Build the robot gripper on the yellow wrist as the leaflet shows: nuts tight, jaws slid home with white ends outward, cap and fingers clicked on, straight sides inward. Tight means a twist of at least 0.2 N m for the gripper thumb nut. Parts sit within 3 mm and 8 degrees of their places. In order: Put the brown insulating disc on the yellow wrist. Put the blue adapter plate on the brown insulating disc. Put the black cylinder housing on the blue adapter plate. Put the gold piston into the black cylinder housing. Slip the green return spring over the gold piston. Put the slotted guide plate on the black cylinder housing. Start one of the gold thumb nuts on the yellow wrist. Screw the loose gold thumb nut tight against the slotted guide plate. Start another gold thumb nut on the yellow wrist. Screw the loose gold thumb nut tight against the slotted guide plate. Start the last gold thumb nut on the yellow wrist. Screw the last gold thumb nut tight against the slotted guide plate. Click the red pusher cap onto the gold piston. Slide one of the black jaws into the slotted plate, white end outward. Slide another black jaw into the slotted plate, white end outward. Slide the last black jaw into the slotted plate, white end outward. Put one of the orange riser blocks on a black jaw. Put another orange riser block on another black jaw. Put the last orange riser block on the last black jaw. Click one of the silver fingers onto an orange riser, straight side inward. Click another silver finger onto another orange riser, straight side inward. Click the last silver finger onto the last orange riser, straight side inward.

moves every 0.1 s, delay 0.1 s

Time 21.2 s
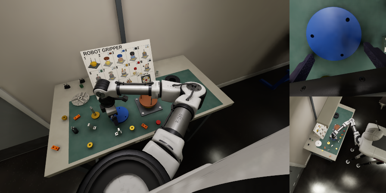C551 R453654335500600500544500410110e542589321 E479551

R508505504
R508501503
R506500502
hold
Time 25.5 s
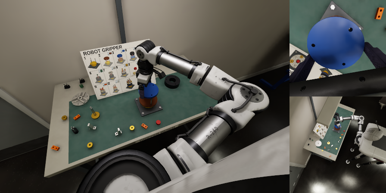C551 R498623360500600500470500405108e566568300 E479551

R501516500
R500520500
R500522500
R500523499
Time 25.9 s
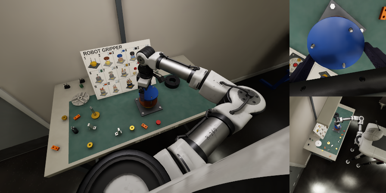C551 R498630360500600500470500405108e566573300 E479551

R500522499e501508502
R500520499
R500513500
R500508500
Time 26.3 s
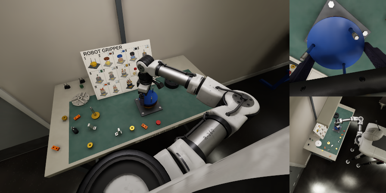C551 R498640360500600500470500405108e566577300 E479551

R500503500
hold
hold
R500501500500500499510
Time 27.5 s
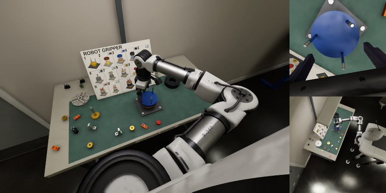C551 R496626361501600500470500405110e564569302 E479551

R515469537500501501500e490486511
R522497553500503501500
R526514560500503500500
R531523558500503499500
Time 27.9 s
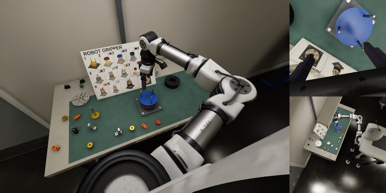C551 R503621379500600500467500405110e559568308 E479551

R537526554500503499500e481513521
R545526548500503500500e485513515
R552526541501503500500e487512514
R556526536501503499500
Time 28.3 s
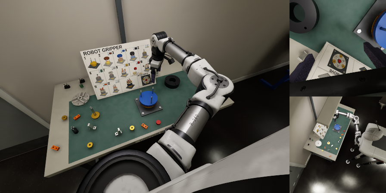C551 R519630399499600499464499407110e552573315 E479551

R558526532501503499500
R548526525
R532527515
R515522507501501499500
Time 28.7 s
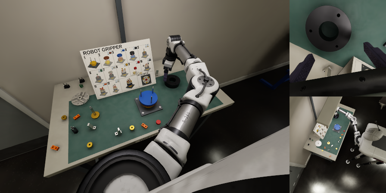C551 R537639410499600499461499408110e546579320 E479551

R506513503
hold
hold
hold
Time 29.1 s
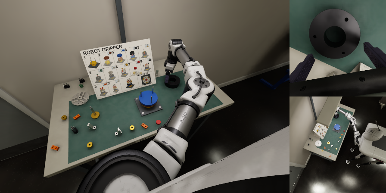C551 R539642411499600500460500408110e545580320 E479551

R499504500
R498508500e498500503
R498514500
R500517500
R501521499
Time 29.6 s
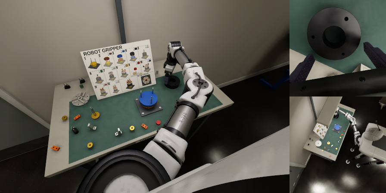C551 R538648411500600500460500408110e545584321 E479551

R502518500
R504511498
R507505496
R508501496
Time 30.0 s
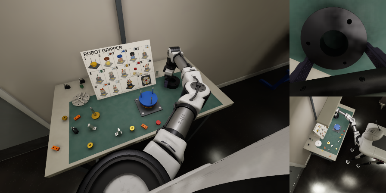C551 R539654410500600500460500408110e545586320 E479551

R506500498
R503500499
hold
hold
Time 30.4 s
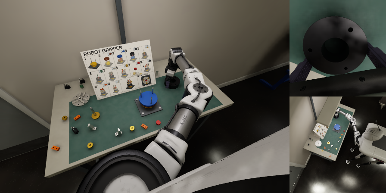C551 R541654409500600500460500408110e546587319 E479551

R500500500499500500460
R500500500499500500460
R500500500500500500460
hold
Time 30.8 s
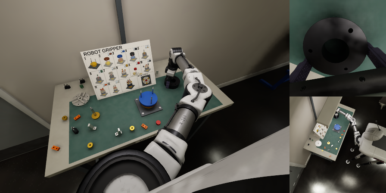C551 R541654409500600499460499408110e546586320 E479551

hold
hold
hold
hold
R500487500
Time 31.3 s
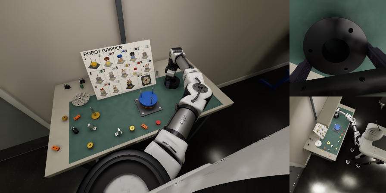C551 R541654409500600500460500408109e546587320 E479551

R499472499
R494453495e511475494
R488442486
R476446474500499500500e524471479
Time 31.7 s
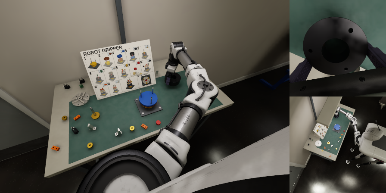C551 R539639407500600500460500408109e550579317 E479551

R466457464e526477475
R460468456499499500500e524481475
R458469455e520484477
R458470454499499500500e515484481
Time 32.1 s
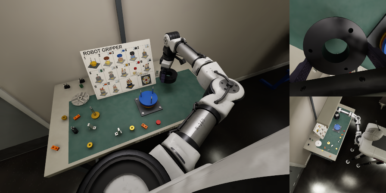C551 R525624390500600500461500408109e560570307 E479551

R457470454e512484483
R458470454500499501500e510483484
R457472454500499501500e506485489
R459482456e504489492
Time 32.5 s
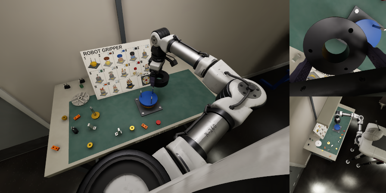C551 R509614372500600500462500408109e565564300 E479551

R462495460499499500500e502494496
R475510473e502502498
R488518487499499500500e501507500
R497515496
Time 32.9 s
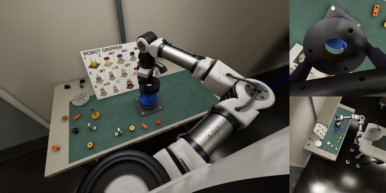C551 R499617360500600500463500407109e566565299 E479551

hold
hold
hold
R500498500
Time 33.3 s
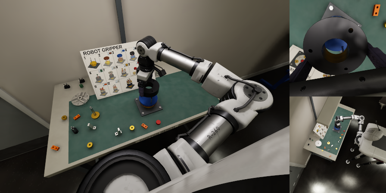C551 R498618360499600499463499407109e566565299 E479551

R500499500
R500501500500500499500
R500504500500500498500
R500506500
R500507500
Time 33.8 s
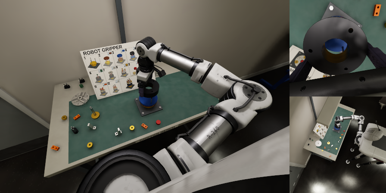C551 R498620360501600499463500407109e565566300 E479551

R500508500
R500509499
R500512499
R500515499
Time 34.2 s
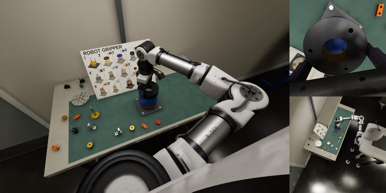C551 R498624360501600500463500407109e565568300 E479551

R500517500
R500517500e501507500
R500515499e500505501
R500512499e500505500
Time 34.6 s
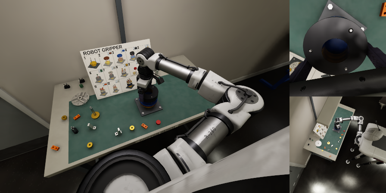C551 R498632360501600499463500407109e566572300 E479551

R500509500e500504501
R500506500e500502500
R500500500
hold
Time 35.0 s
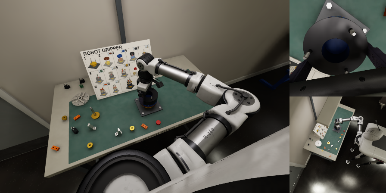C551 R498635360500600499463499407109e565573301 E479551

hold
hold
hold
R500502500501500500510
hold
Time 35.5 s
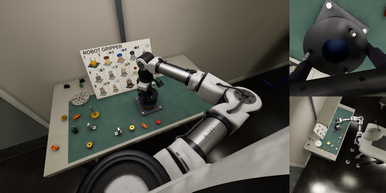C551 R498635360500600499463499407109e566573300 E479551

R498501501
R494499503
R492490503
R495478502
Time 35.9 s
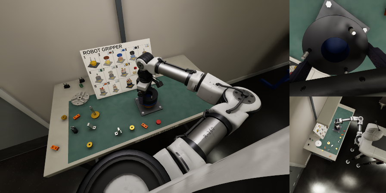C551 R497635361500600500463500407110e565572302 E479551

R494465499500497500500
R487453496500493500500e493475505
R471459491500484500500e486477513
R452479485499474500500e480489522
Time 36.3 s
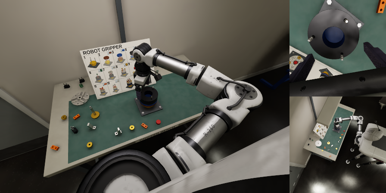C551 R492620360501600500469500405110e562564304 E479551

R439500481499467500460e472501531
R435508479499465500460e469505533
R436509479500465500460e464507534
R436509479500465501500e460506533
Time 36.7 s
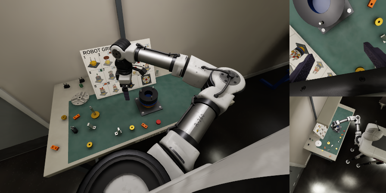C551 R469619352501600500514499401109e549565317 E479551

R435509479500465501460e457507532
R435509479500464501460e451507531
R437509479500465501463e448506528
R441508481500468501500e450505523
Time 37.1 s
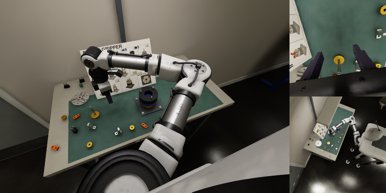C551 R443622343501600500560500420051e530568329 E479551

R452509484500474501500e458505517
R467512489500482500500
R483511494500490500500
R493506498
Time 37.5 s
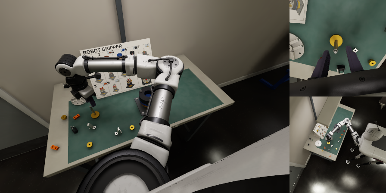C551 R426627337501600500582499443036e516570334 E479551

hold
hold
hold
R500511500
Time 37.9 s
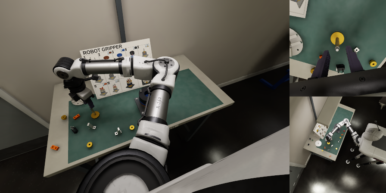C551 R425627336500600500583500445036e516570334 E479551

R499522500
R499529499
R499525500
R500517499
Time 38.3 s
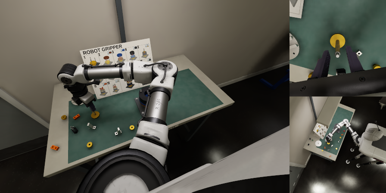C551 R425637336500600500583500445036e515575334 E479551

R500509500
hold
hold
hold
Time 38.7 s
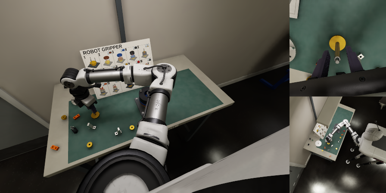C551 R425639336500600500583500445036e515577334 E479551

R500500500500500500464
hold
hold
hold
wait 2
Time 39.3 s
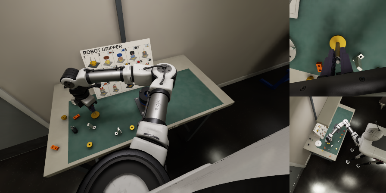C551 R425639336500600500583500445012e515577334 E479551

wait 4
R501487500
R505474501e507484498
R517461505e518478494
R531457509e530479489
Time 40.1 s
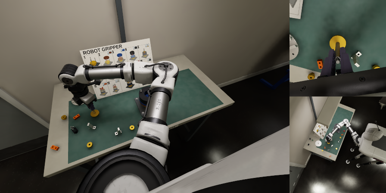C551 R428631337500600500583500445012e518572333 E479551

R546462513e541483483
R555470515e550488477
R559475516e551490473
R560477515e547493471
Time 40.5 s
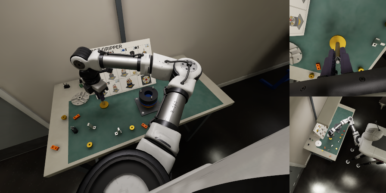C551 R448617343500600500583500445012e537567325 E479551

R560477516500500500500e544494469
R560477516e540495468
R560476517e536495468
R560477516e531491468
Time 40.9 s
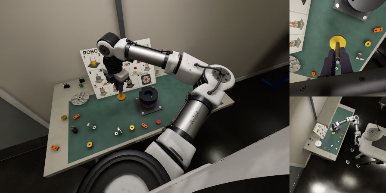C551 R472608350499600500583501445012e554565313 E479551

R559477516e528479465
R559480515e524480466
R554495514e520494472
R546513512
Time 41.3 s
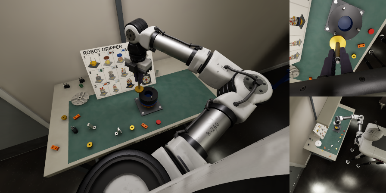C551 R495602356499600500583501445012e564559300 E479551

R528525507
R511525503
R500516500
R499506500
